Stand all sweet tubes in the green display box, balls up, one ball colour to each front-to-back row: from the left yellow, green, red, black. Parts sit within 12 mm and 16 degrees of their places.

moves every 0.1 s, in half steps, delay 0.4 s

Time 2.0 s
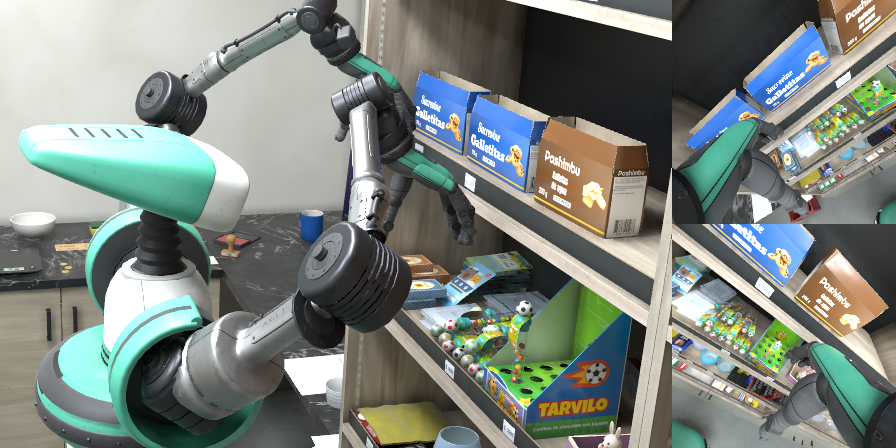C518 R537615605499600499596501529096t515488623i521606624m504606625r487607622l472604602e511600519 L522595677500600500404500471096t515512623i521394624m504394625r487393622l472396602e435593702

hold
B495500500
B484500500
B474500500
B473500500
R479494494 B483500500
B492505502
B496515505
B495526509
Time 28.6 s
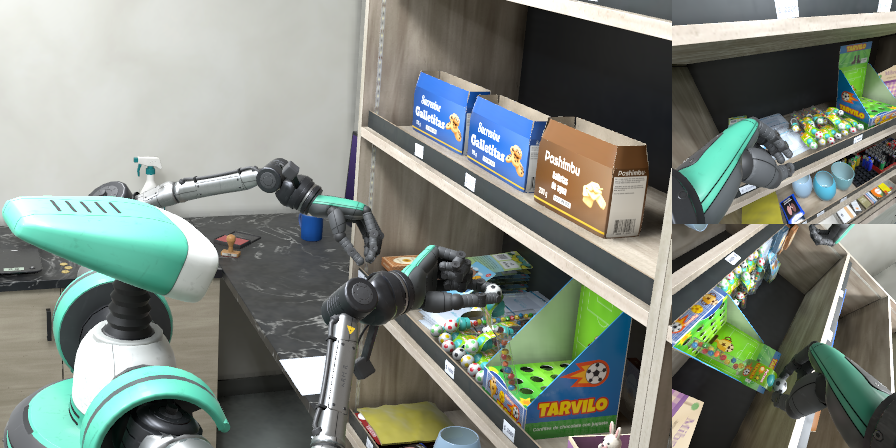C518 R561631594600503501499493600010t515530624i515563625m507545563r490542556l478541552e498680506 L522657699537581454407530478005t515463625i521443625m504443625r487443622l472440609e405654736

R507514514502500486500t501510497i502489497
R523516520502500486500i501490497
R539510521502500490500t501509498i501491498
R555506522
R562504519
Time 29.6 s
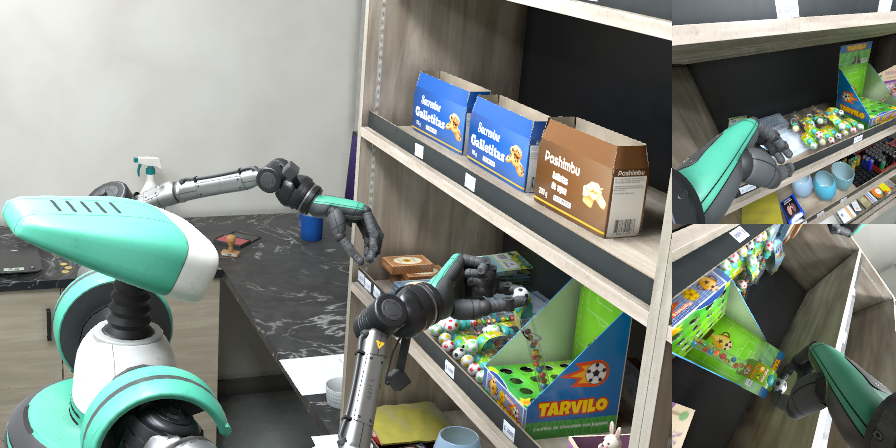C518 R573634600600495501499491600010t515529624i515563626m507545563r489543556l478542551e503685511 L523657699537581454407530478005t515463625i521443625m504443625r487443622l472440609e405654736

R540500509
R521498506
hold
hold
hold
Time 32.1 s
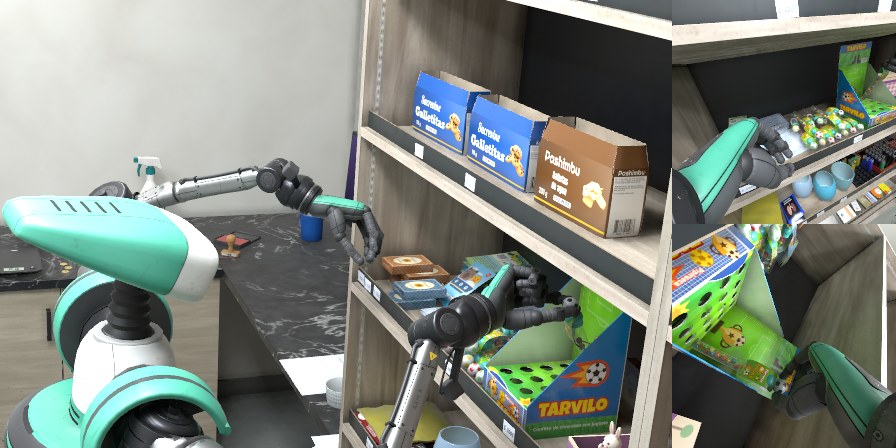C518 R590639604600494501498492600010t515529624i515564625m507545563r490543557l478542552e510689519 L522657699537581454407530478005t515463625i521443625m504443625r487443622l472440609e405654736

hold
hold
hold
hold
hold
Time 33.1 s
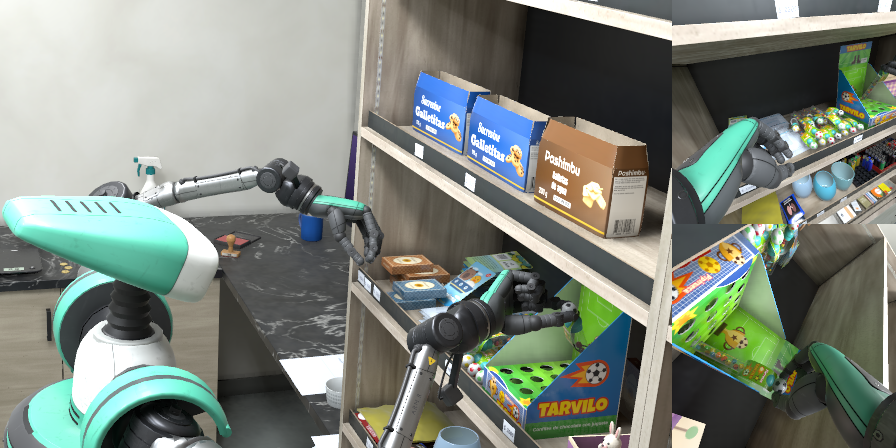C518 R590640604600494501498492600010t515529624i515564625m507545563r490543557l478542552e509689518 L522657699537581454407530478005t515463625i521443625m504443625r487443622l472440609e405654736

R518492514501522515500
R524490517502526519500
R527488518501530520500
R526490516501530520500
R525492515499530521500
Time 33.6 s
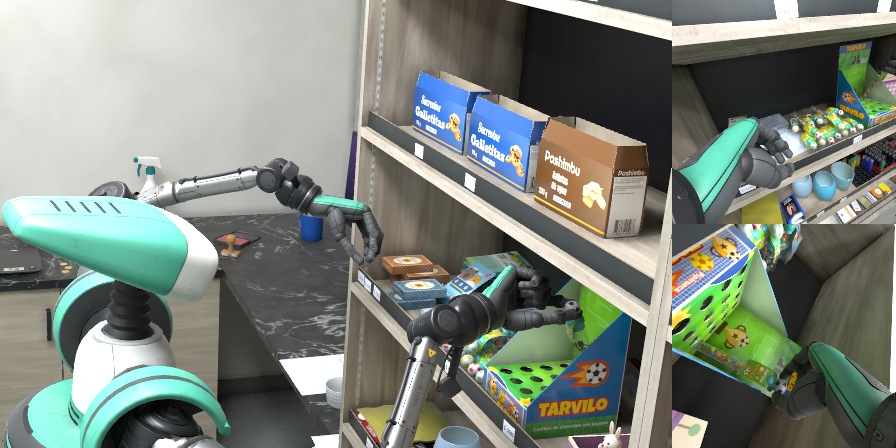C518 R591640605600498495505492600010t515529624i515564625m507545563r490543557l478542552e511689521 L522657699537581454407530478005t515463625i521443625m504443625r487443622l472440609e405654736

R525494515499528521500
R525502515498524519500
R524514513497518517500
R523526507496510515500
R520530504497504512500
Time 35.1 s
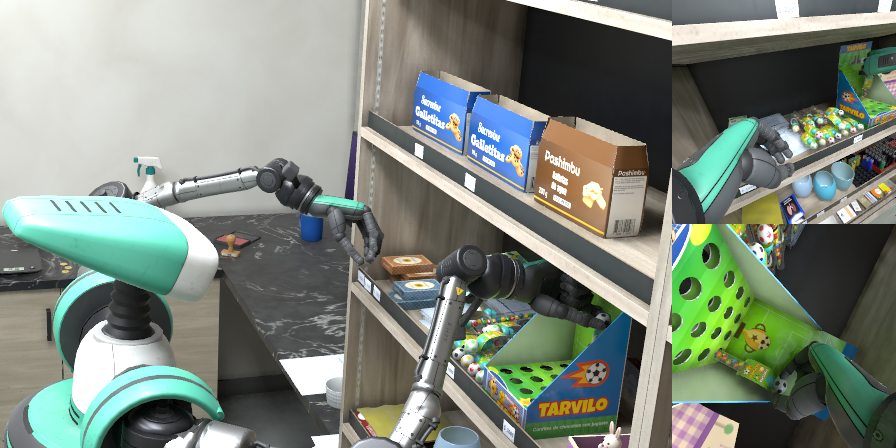C518 R604645610587529460540504591013t515527625i515565626m507545563r490543557l478542552e524680549 L522657699537581454407530478005t515463625i521443625m504443625r487443622l472440609e405654736

Rm499500506r500498507l500499503
R500498500m500500502l500499505
R500496500m500500502r500500504l500499504
R500494500m500500502r500500502l501499504
R500494500m500501503r500500502
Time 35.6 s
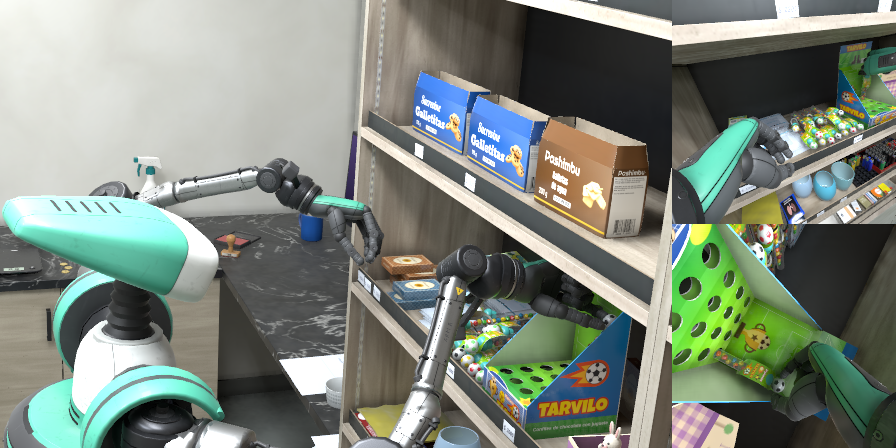C518 R604645610587529460540504591015t515526625i515568626m506544568r490541559l479540554e524680549 L522657699537581454407530478005t515463625i521443625m504443625r487443622l472440609e405654736

Rm500500502
Rm500500502
Rm500500502
hold
R494498501m500500502
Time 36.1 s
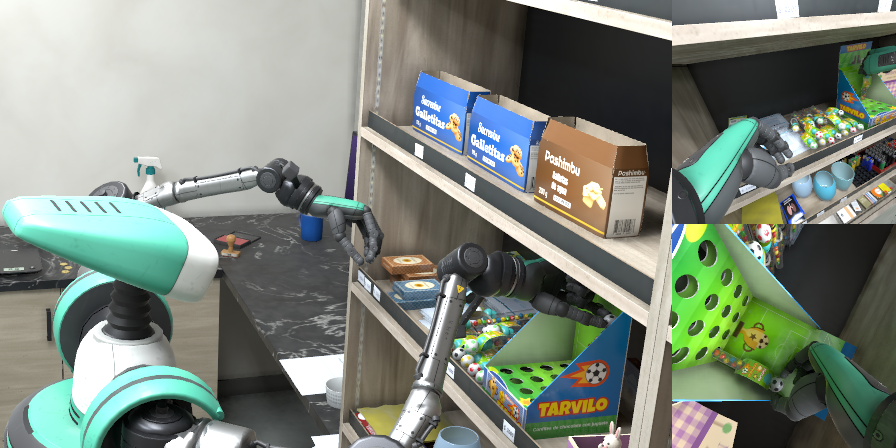C518 R604644610587529460540504591015t515526625i515568626m506544571r490540565l479539559e524679549 L522657699537581454407530478005t515463625i521443625m504443625r487443622l472440609e405654736

R487494504
R476490510
R465486515500498500500
R454482516502490499500t500498500i500502500
R447480510502478499500e494500470
R444480503503468501500
R441480497504462500500
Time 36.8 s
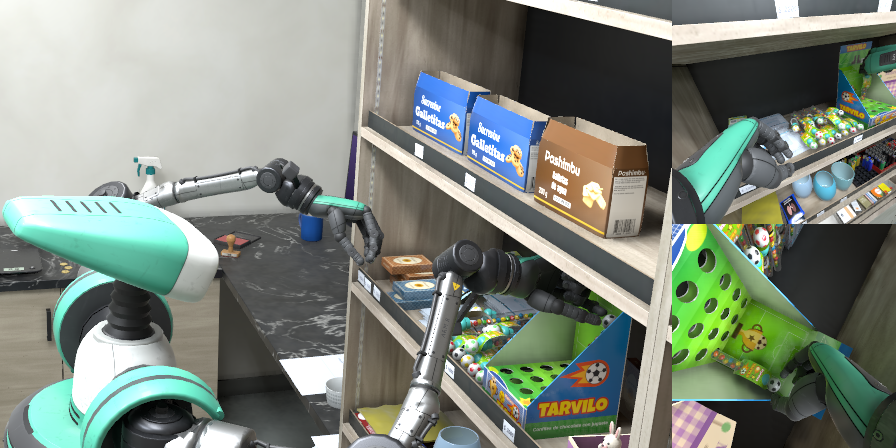C518 R602643611587529460540504591015t515526625i515568626m507544574r490540566l479539559e524679549 L522657699537581454407530478005t515463625i521443625m504443625r487443622l472440609e405654736

R438482510504460503500
R440492531503460505500
R439500558501462511500
R439508581499462516500
R440510591498464519500
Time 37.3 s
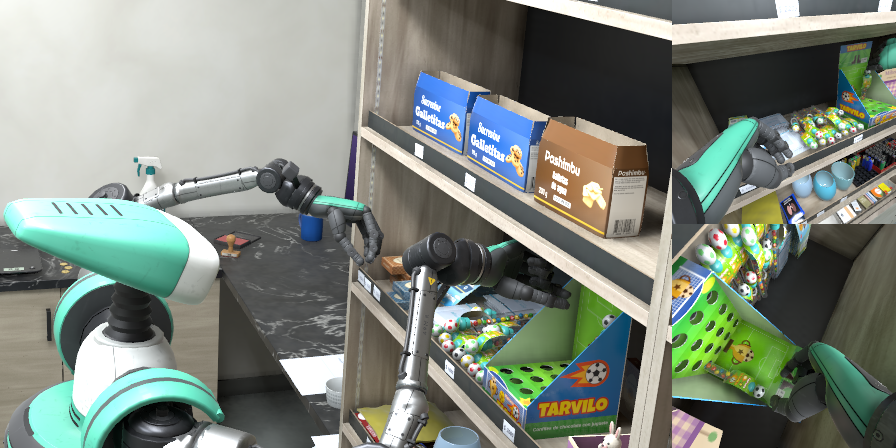C518 R589639614594529479521501598018t515524625i515570626m507544575r490540566l479539559e523679543 L522657699537581454407530478005t515463625i521443625m504443625r487443622l472440609e405654736

R442512595498466519500
R443518594498472523500
R448528594496480529500
R453536596492486533500
R458542596491490536500
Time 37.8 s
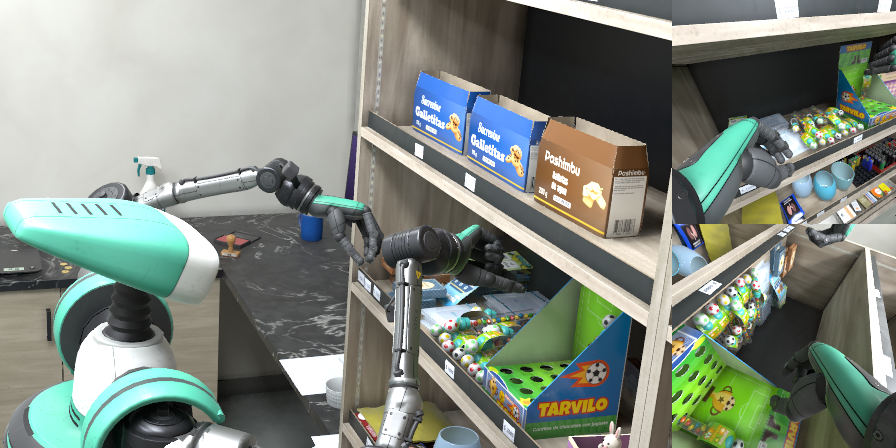C518 R573639630592538511488501599018t515524625i515570626m507544575r490540566l479539559e524680546 L522657699537581454407530478005t515463625i521443625m504443625r487443622l472440609e405654736

R459544595490494538500
R461546594490494538500
R471548583491496531500
R487552560493496521500
R501550535497498512500
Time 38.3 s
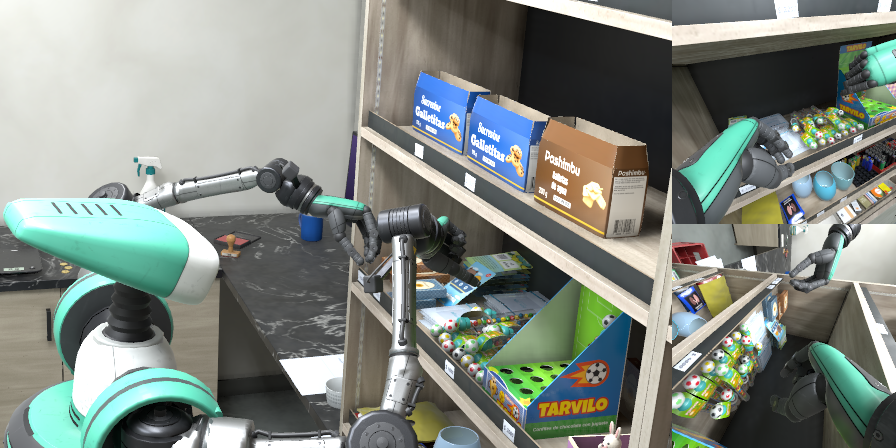C518 R560648654576560523471501596018t515524625i515570626m507544575r490540566l479539559e525676564 L522657699537581454407530478005t515463625i521443625m504443625r487443622l472440609e405654736

R510542515
R509528505
R504512500
hold
L498500501499500498500
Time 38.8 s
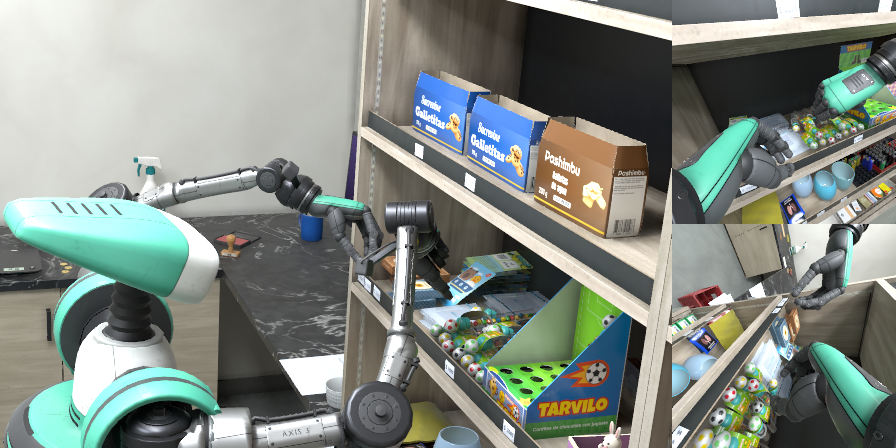C518 R553661673559579520468501595018t515524625i515570626m507544575r490540566l479539559e524676579 L522657700537581454407530478005t515463625i521443625m504443625r487443622l472440609e405654736

hold
hold
R504510498503500492500
R505522497506498484500
R510540497507498474500
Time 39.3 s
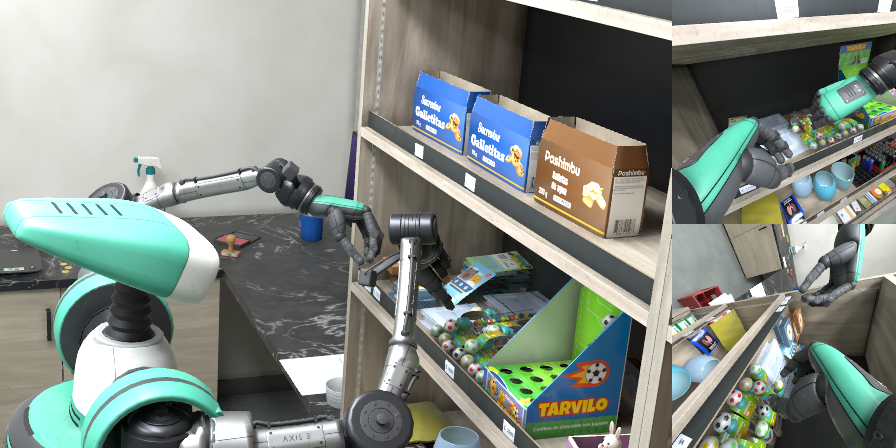C518 R554665673558579520467500595018t515524625i515570626m507544575r490540566l479539559e524678579 L522657699537581454407530478005t515463625i521443625m504443625r487443622l472440609e405655736

R513546498509498469500
R513546500507498474500
R512536501506498484500
R510526502
R508518503
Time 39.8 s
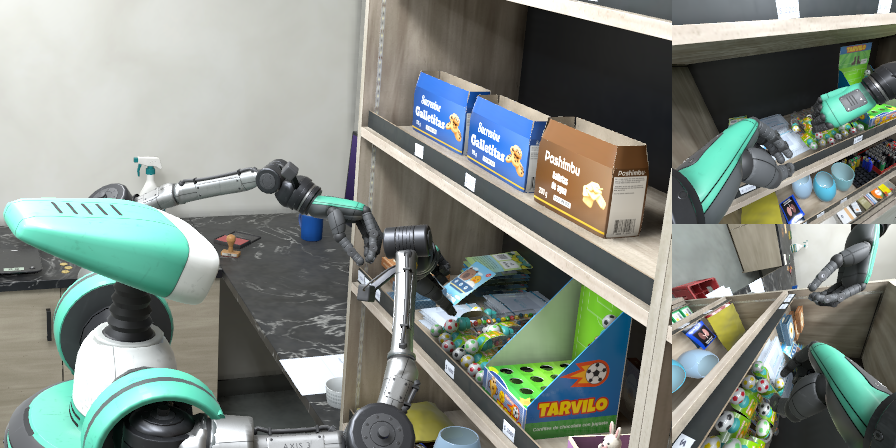C518 R556668673566572523467500594018t515524625i515570626m507544575r490540566l479539559e525683575 L522657699537580454407530478005t515463625i521443625m504443625r487443622l472440609e405655736

hold
hold
hold
Rt500506500i500494500
hold
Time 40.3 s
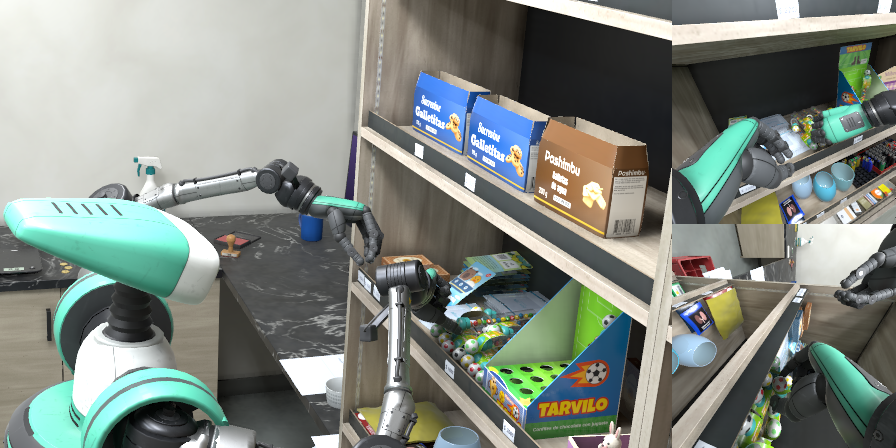C518 R559677674574561527466500594018t515524625i515570626m507544575r490540566l479539559e525691570 L522657699537580454407530478005t515463625i521443625m504443625r487443622l472440609e405655736

Rt500506500i500494500
Rt500505500i501493500
Rt500501499i500497499m500500499
Rr500500499
Rm500500498l500500499
hold
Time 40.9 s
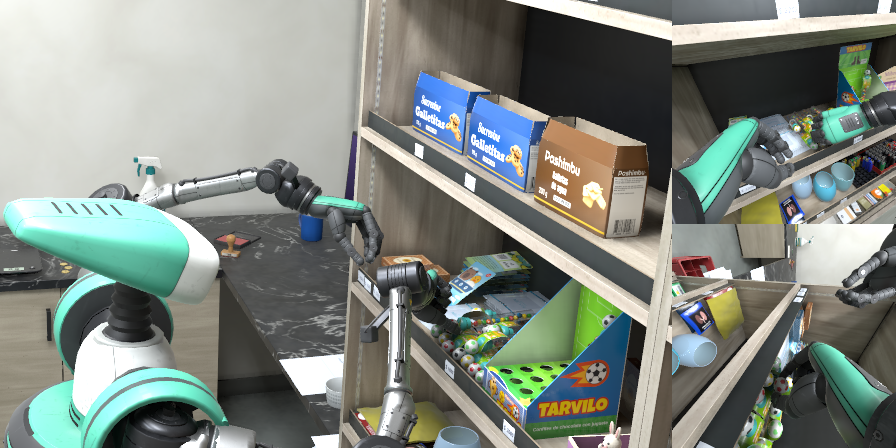C518 R559677674574562527466500594011t515528625i515565626m507544575r490540566l479539559e525691570 L522657699537580454407530478005t515463625i521443625m504443625r487443622l472440609e405655736

Rr500500499
hold
hold
hold
hold
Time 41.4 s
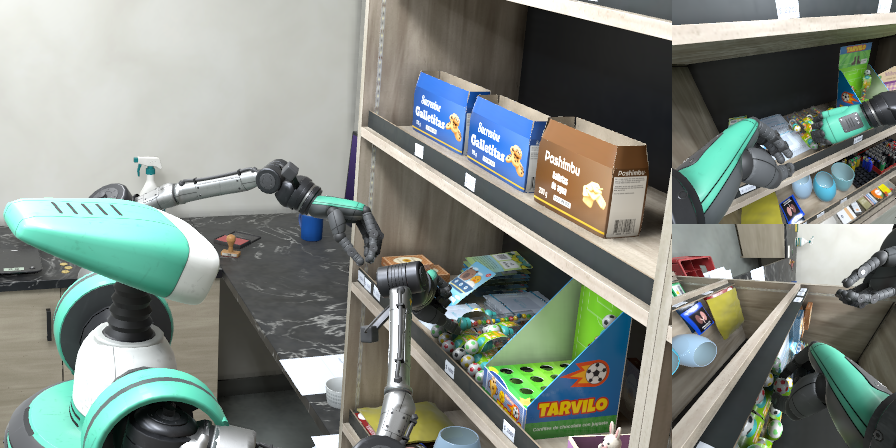C518 R559677674574562527466500594011t515528624i515564625m507544573r490540565l479539559e525691570 L522657699537580454407530478005t515463625i521443625m504443625r487443622l472440609e405655736

hold
hold
hold
hold
hold
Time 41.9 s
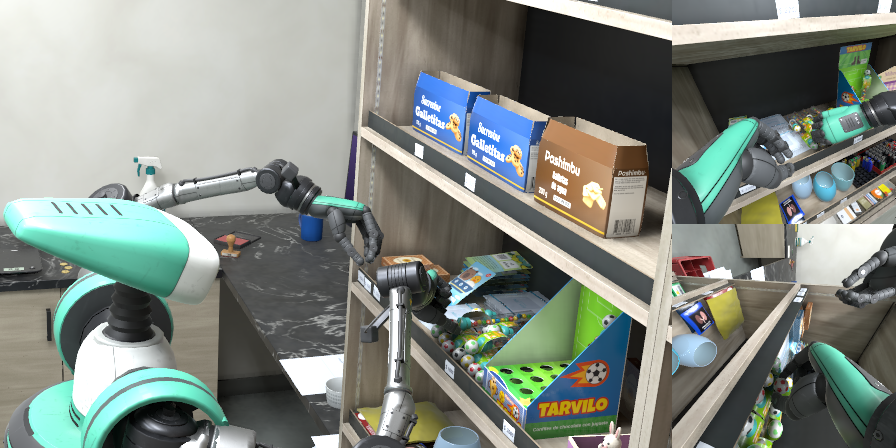C518 R559677674574562527466500594011t515528624i515564625m507544573r490540564l478539558e525691570 L522657699537580454407530478005t515463625i521443625m504443625r487443622l472440609e405655736

hold
R500490500502500495500
R500480500504500489500
R500462500506500484500
R504450500508500476500
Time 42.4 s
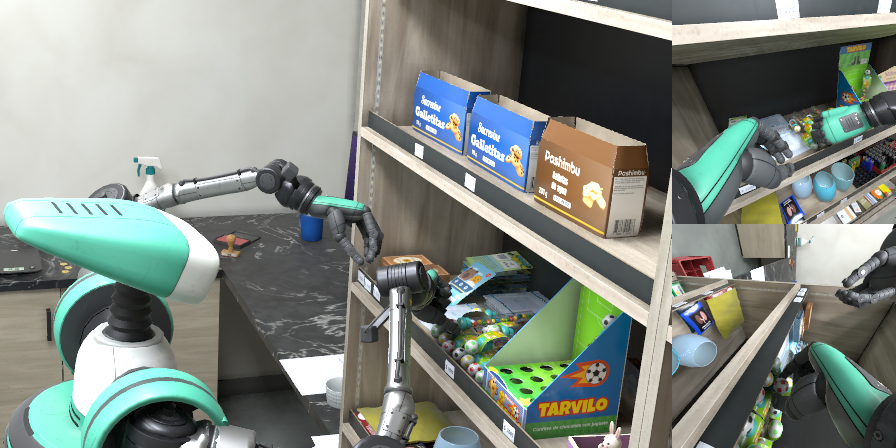C518 R559677674574562527466500594011t515528624i515564625m507544573r490540564l478539558e525691570 L522657699537580454407530478005t515463625i521443625m504443625r487443622l472440609e405655736

R511440504510500471500
R516438506513500467500
R522438509512500465500
R529442510512500465500
R535448512512498465500
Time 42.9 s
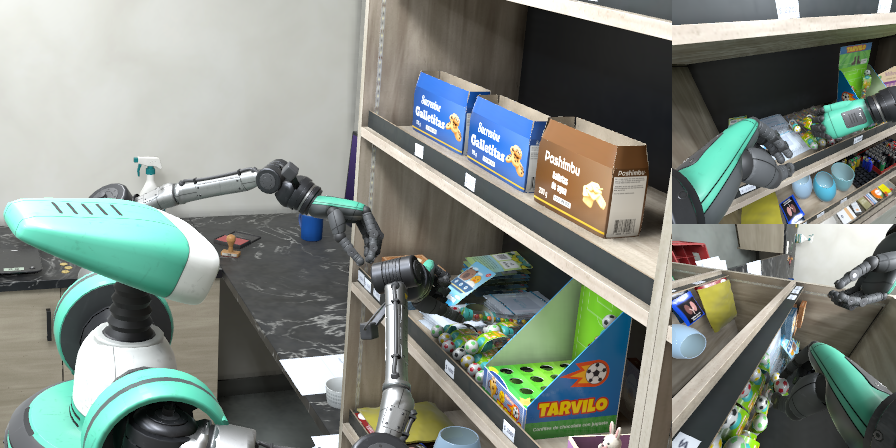C518 R560670674580552529466500594011t515528624i515564625m507544573r490540564l478539558e525690570 L522657699537580454407530478005t515463625i521443625m504443625r487443622l472440609e405655736

R537454511512498465500
R537464511511500468500
R537470511509500473500
R529480510507500479500
R520486508506500484500
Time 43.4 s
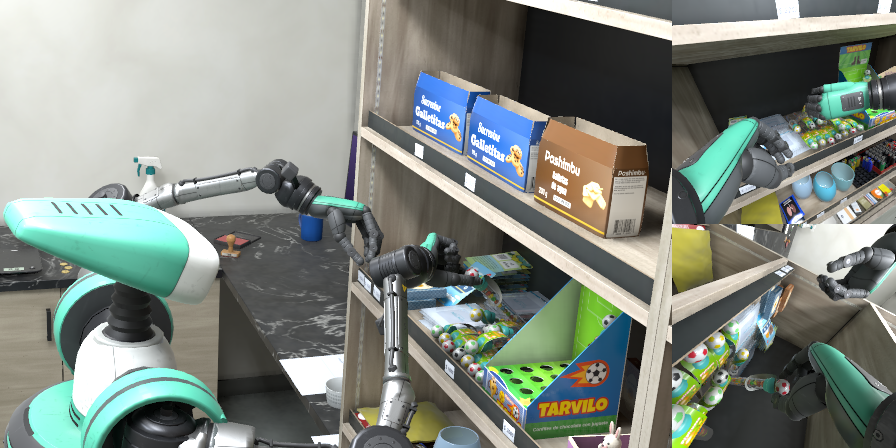C518 R566654677591524533466500594011t515528624i515563625m507544573r490540564l478539558e525687570 L522657699537580454407530478005t515463625i521443625m504443625r487443622l472440609e405655736

R509494505
hold
R500498500
hold
hold
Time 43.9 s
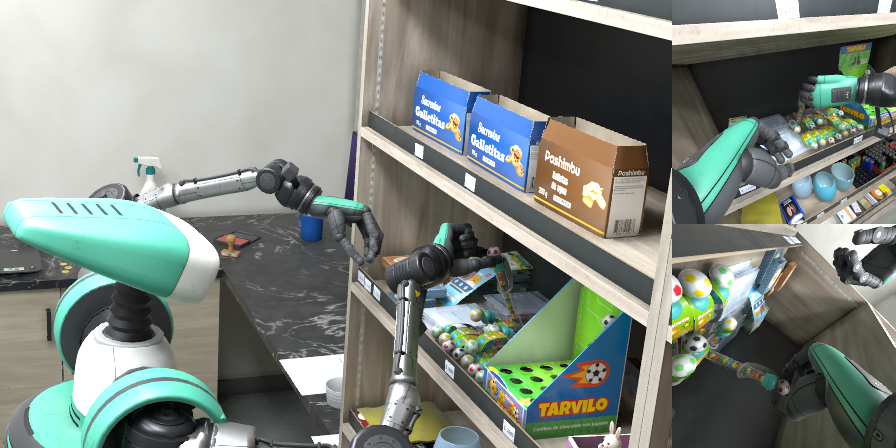C518 R575647679594501534466501594011t515528624i515563625m507544573r490540564l478539558e525688571 L522657699537580454407530478005t515463625i521443625m504443625r487443622l472440609e405655736

hold
hold
hold
hold
hold
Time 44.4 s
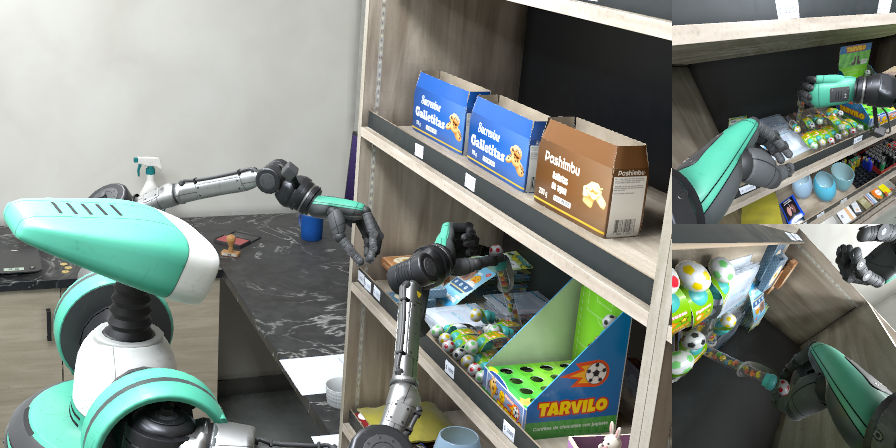C518 R575646680594500534466500594011t515528624i515563625m507544573r490540564l478539558e525688571 L522657699537580454407530478005t515463625i521443625m504443625r487443622l472440609e405655736

hold
Rt501506499i501496499m500499499r500500499l500500499
R500498500t501507499i501495499m500500497r500500497l501501498
R500496500l501501497
R497492499m500500497r500500497
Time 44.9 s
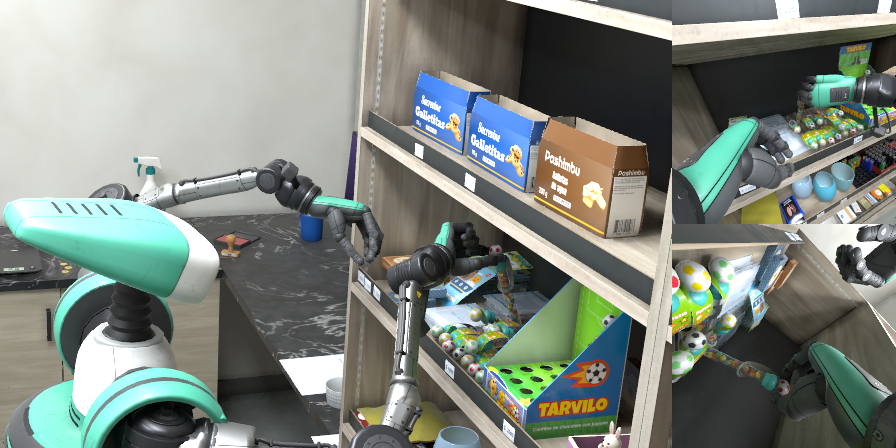C518 R575646680594500534466500594011t515528624i515563625m507544573r490540564l478539558e525688571 L522657699537580454407530478005t515463625i521443625m504443625r487443622l472440609e405655736

R495484498i500494499m500500497r500501498l500500498
R487472495m500500497r500501498l500501498
R472460487500502500500r500501498
R454452478501506502500
R438452463500508504500e502472486
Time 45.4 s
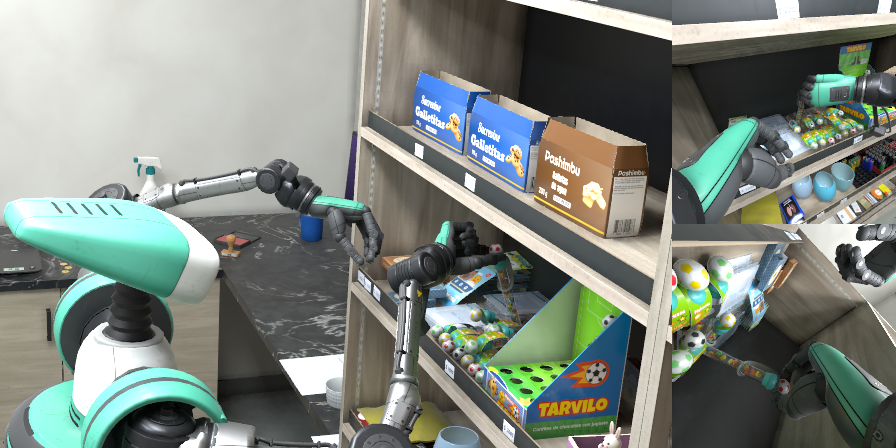C518 R575646680594500534466500594009t515530624i516564626m507544570r490540561l479540556e525687571 L522657699537580454407530478005t515463625i521443625m504443625r487443622l472440609e405655736

R429458450500512504500
R439470429502514504500i501494498m500500499 L499498498
R456484410502516504500t500507498i501493497m500500498r500501499l500500499
R472492396504516503500t500509498i501491497m500500497r500501498
R478496391504516503500t500510497i501491497l500500498
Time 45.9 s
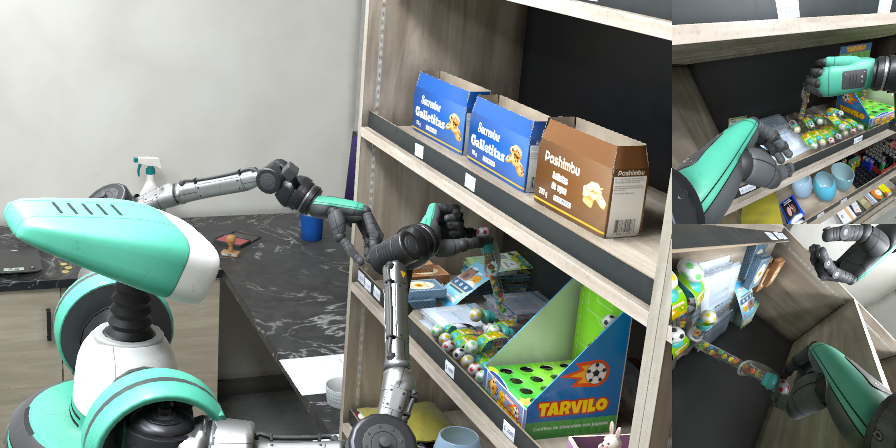C518 R567636675595502531469500595009t516529624i515563626m507544567r490541559l479541554e525683571 L522657699537580454407530478005t515463625i521443625m504443625r487443622l472440609e405655736

R482498389504518503500t501512497i502490497m500501498r500501498l500501498
R482496389504518500500t501513497i502488497
R487498391504516500500
R497500393503514501500t501512497
R508500394501514502500
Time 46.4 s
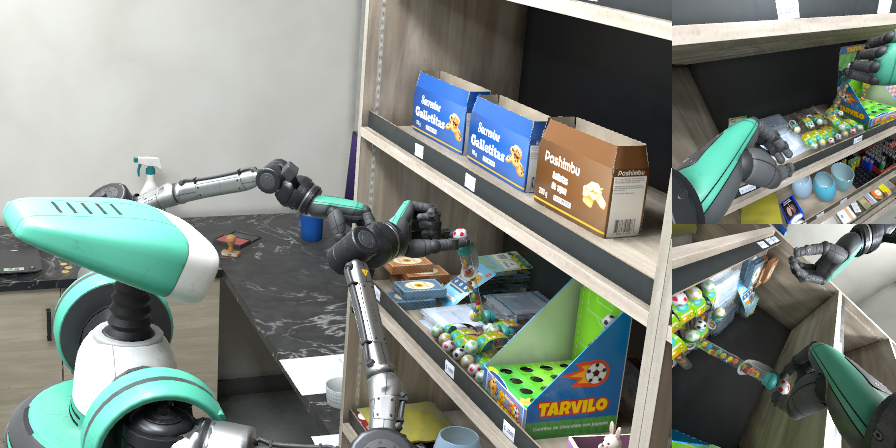C518 R556632652598503519481497598009t515529624i515563625m507544564r490542558l478541552e525682557 L522657699537580454407530478005t515463625i521443625m504443625r487443622l472440609e405655736

R515500397501512502500
R517500403503510501500
R517500412503508501500
R514500433t500509497i501489497m500500499
R510500457t500505498i501493498
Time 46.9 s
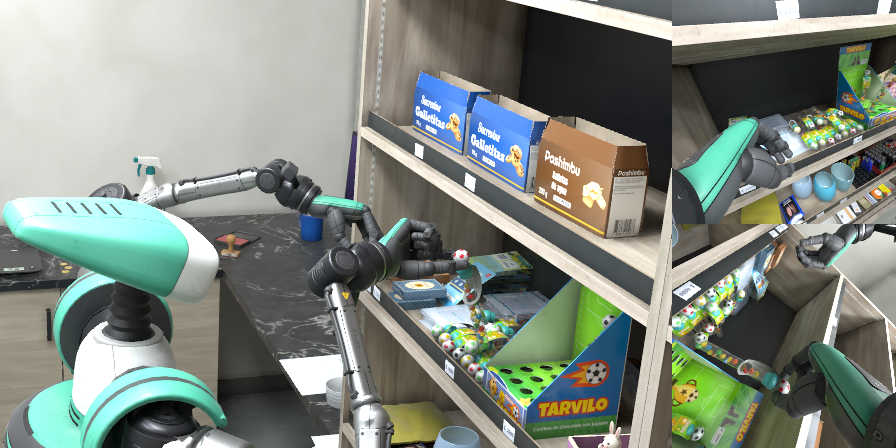C518 R554631624600503507494494600009t515530624i516563626m507545563r490543556l478542551e521685538 L522657699537580454407530478005t515463625i521443625m504443625r487443622l472440609e404655736

R506498479t500504499i500495499m500500501l501499501
Rm500499502r500499501
Rm500499503r500499502l501499502
Ri501495498
hold
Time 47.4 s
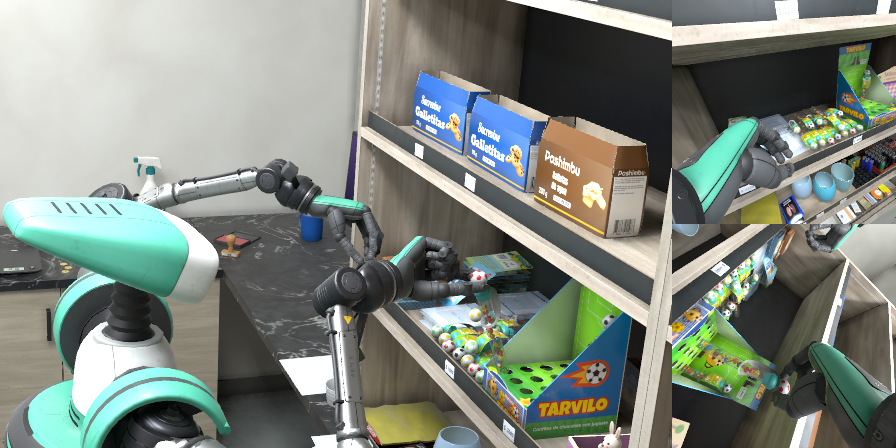C518 R558632605600503501499493600009t515530624i515563625m507545562r490543556l478542551e512688522 L522656699537580454407530478005t515463625i521443625m504443625r487443622l472440609e404655736

hold
hold
hold
hold
hold
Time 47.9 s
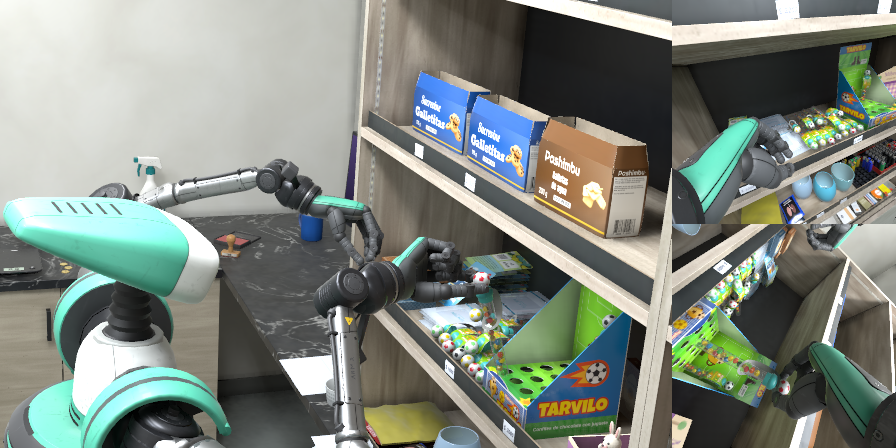C518 R558631604600503501499493600009t515529624i515563625m507544565r490542558l479541553e511688521 L522657699537580454407530478005t515463625i521443625m504443625r487443622l472440609e405655736

R507510505495500494500
R514520511490500489500i500496499m499500501
R532520516490500489500t500504499i500497500r500500501l500500501
R546512518495500494500m500500502
R558508519
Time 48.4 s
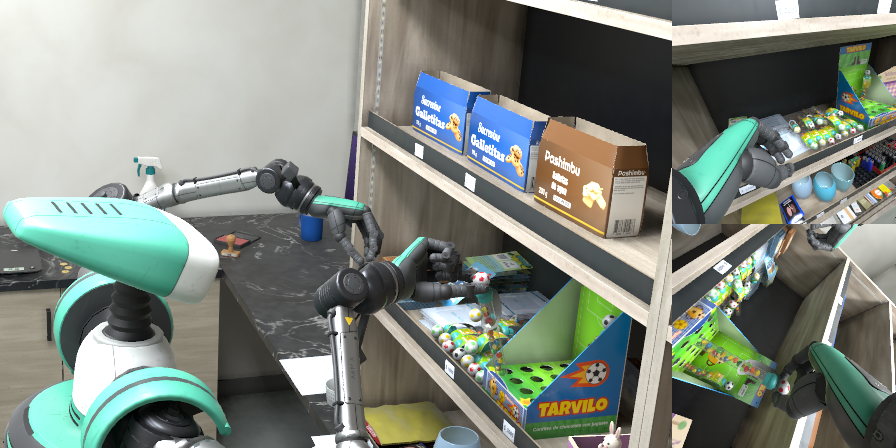C518 R558631604600503501499493600009t515529624i515563625m507544565r490542558l479541553e511688521 L522657699537580454407530478005t515463625i521443625m504443625r487443622l472440609e405655736

R560502518499500498500i501495499r500499501l500499501
R562500517
R561500515
R561500515
R559500516
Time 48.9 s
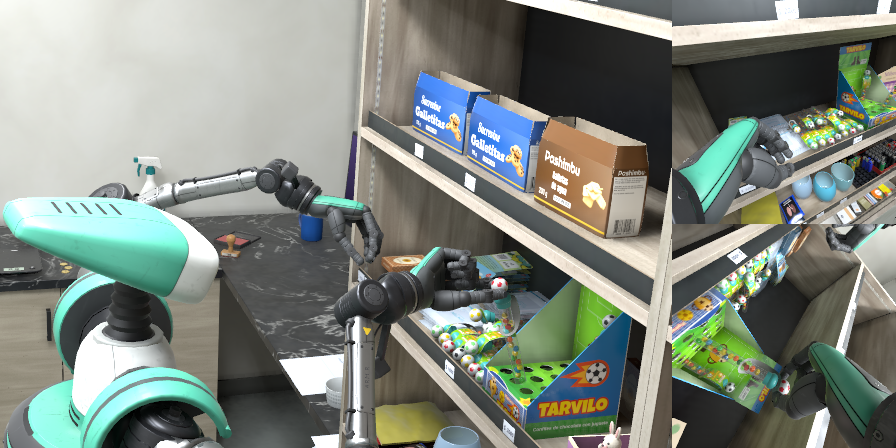C518 R567635608600497501499499600009t515529624i515564626m507544567r490542559l479541554e512690523 L522657699537580454407530478005t515463625i521443625m504443625r487443622l472440609e404654736

R551500513
R538500510t500505499i500495498
R521498506i500494498
Ri500495499
Rt501505499
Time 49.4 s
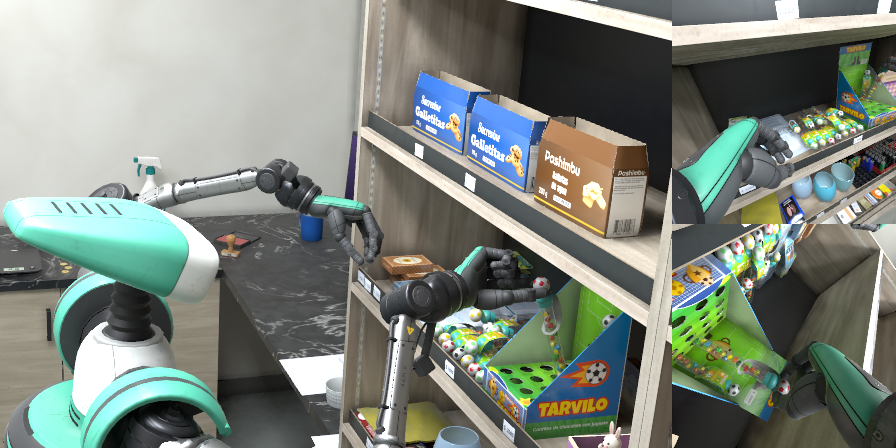C518 R582635612600497501499499600009t515529624i516564626m507544567r490541560l478540555e516691530 L522657699537580454407530478005t515463625i521443625m504443625r487443622l472440609e404654736

hold
hold
hold
hold
hold
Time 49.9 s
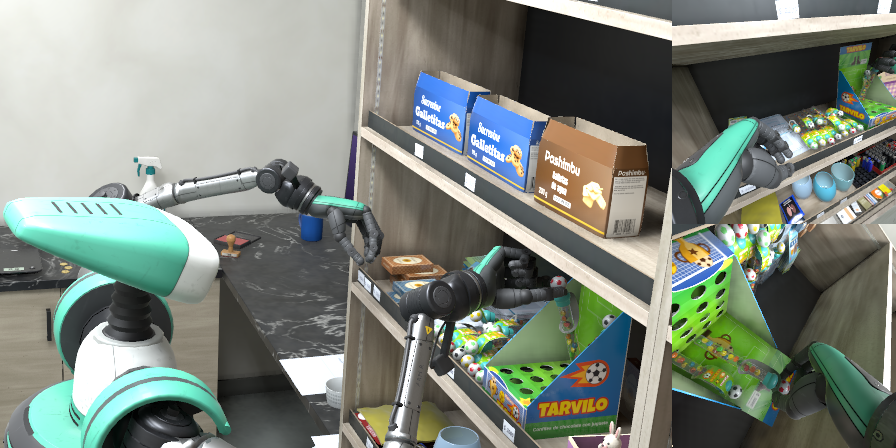C518 R588635614600496501499499600009t515529624i515563626m507544567r490541560l478540555e518691532 L522657699537580454407530478005t515463625i521443625m504443625r487443622l472440609e405654736

hold
hold
hold
R501502497
R502504495
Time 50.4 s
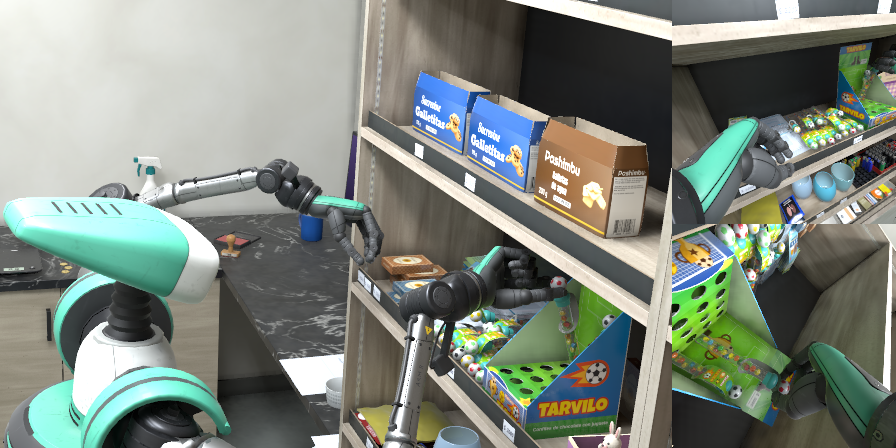C518 R588635614600496501499499600009t516529624i515563626m507544567r490541560l478540555e518691532 L522657699537580454407530478005t515463625i521443625m504443625r487443622l472440609e405655736

R502506495
R503506496
R501510497
R500512500
R498514501t499504499
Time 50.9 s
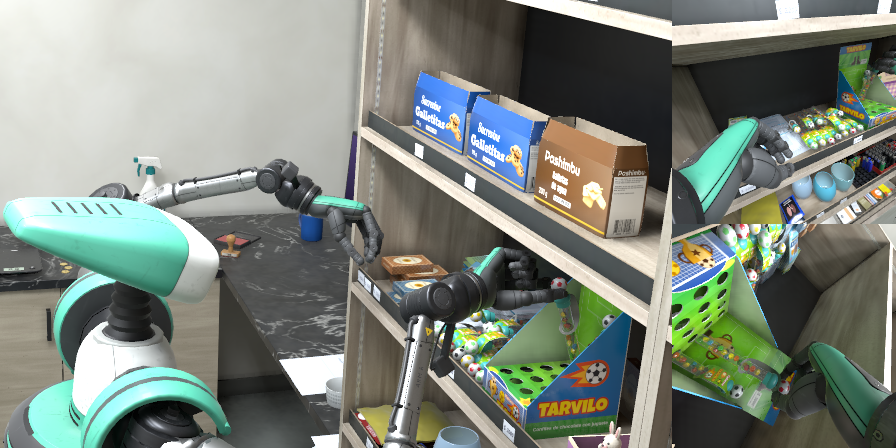C518 R588636613600497501499499600009t516529624i515563626m507544567r490541560l478540555e517691532 L522657699537580454407530478005t515463625i521443625m504443625r487443622l472440609e405655736

R500514500
R499514498
R499512498
R497508499
hold
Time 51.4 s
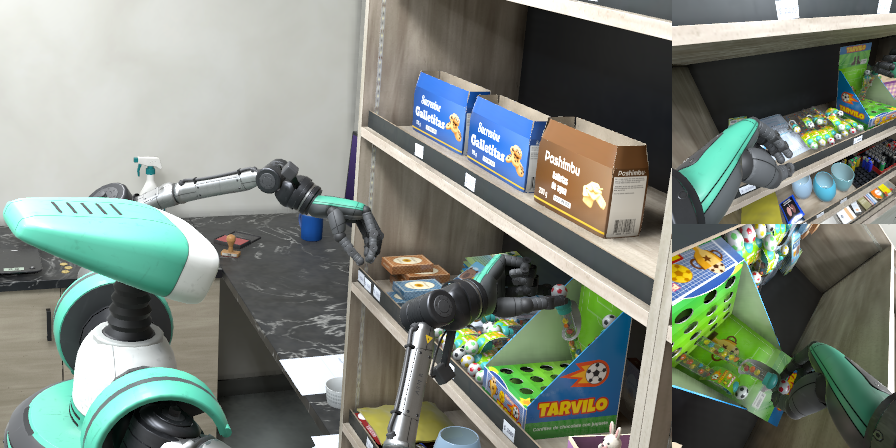C518 R588639613600496501499499600009t516529624i515563626m507544567r490541560l478540555e516693530 L522657699537580454407530478005t515463625i521443625m504443625r487443622l472440609e405655736

hold
hold
hold
hold
hold
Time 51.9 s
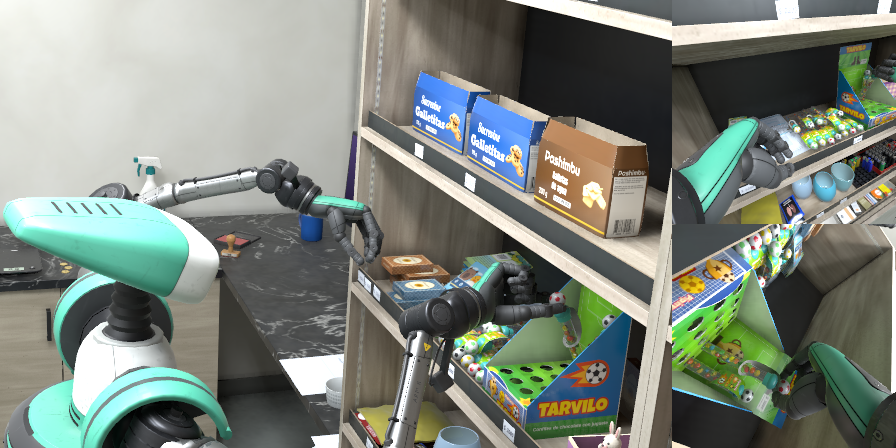C518 R588641613600496501499499600009t515529624i515563626m507544567r490541560l478540555e516694529 L522657699537580454407530478005t515463625i521443625m504443625r487443622l472440609e405655736

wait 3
R512494506497502508500
R524490508494506519500
R537486513491508527500
R544488517490508529500
R544494518490506529500
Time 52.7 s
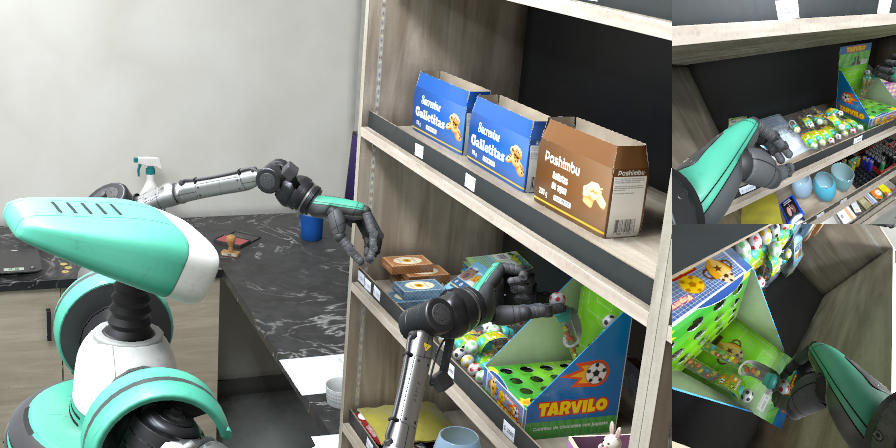C518 R588641613600496501499499600009t515529624i515563626m507544567r490541560l478540555e516694529 L522657699537580454407530478005t515463625i521443625m504443625r487443622l472440609e405655736

R540506514491506527500
R534520510493504521500
R525530506494500516500
R517528503496498511500
R510518502499500507500t500503500i501496499
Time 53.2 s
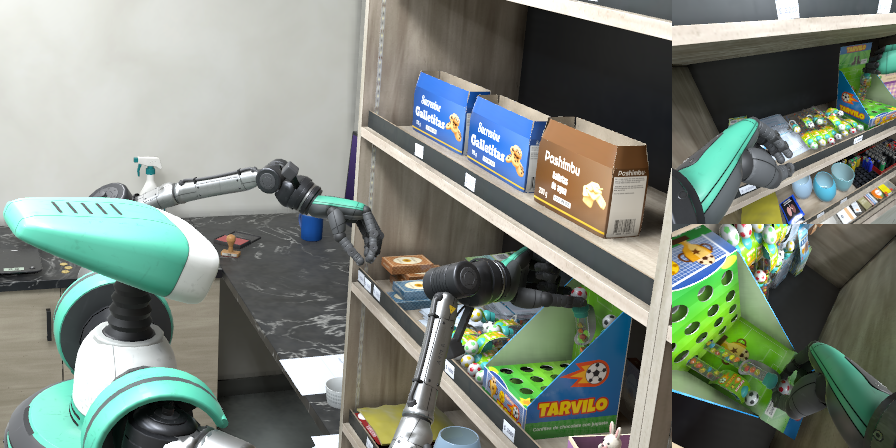C518 R597640616598517495504507600009t515529624i515563626m507544567r490541560l478540555e522685541 L522657699537580454407530478005t515463625i521443625m504443625r487443622l472440609e405654736

R504508500t500501500i500499500
Rt500499500i500501500
Ri500502500
Rt500498500i500502500
Rt500497500i500503500
